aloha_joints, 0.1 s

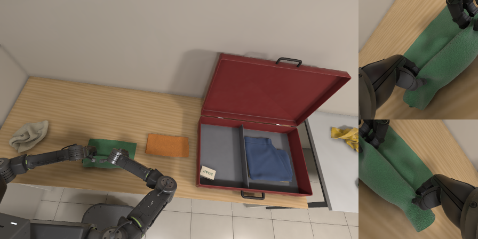R joints 49 35 -79 103 38 -76 64, 447 -93 824, -33 -3 -94, 94 8 -33, 4, tips 14 32 104, 16 49 105, 3 48 104, -11 44 102, -24 46 92. L joints 50 31 -81 101 38 -77 66, 447 68 824, -33 3 -94, -94 10 33, 8, tips 18 -30 104, 18 -51 106, 4 -50 105, -11 -47 103, -24 -47 92. Torso joints 783. Base. Camera 180 -328 1965, 45 -7 -89, 7 -99 12
[0.878, 0.545, -1.417, 1.767, 0.664, -1.336, 1.154, 0.10, 0.018, -0.030, 0.104, 0.018, -0.051, 0.106, 0.004, -0.050, 0.105, -0.011, -0.047, 0.103, -0.024, -0.047, 0.092, 0.848, 0.610, -1.377, 1.798, 0.666, -1.329, 1.120, 0.04, 0.014, 0.032, 0.104, 0.016, 0.049, 0.105, 0.003, 0.048, 0.104, -0.011, 0.044, 0.102, -0.024, 0.046, 0.092, 0.783, 0.000, 0.000, 0.000]

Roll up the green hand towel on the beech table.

[0.892, 0.566, -1.472, 1.802, 0.555, -1.286, 1.231, 0.30, 0.012, -0.019, 0.104, 0.018, -0.059, 0.106, 0.004, -0.060, 0.105, -0.011, -0.059, 0.102, -0.023, -0.059, 0.092, 0.860, 0.635, -1.431, 1.836, 0.554, -1.270, 1.199, 0.31, 0.012, 0.019, 0.105, 0.017, 0.059, 0.105, 0.003, 0.060, 0.105, -0.011, 0.057, 0.103, -0.024, 0.060, 0.092, 0.783, 0.000, 0.000, 0.000]
